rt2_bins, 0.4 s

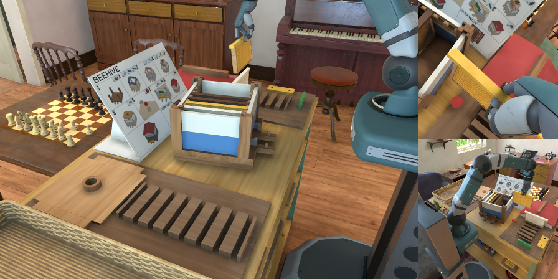R 536 -183 300, -60 1 -80, 80 -2 -60, 0, tips 24 76 98, 22 117 119, 5 40 64. Base. Camera 192 964 611, 35 -77 -53, -91 -42 0

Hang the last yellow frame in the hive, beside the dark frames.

0 132 128 131 128 129 187 255 128 128 128 128 128 128 128 128 128 128 128 128
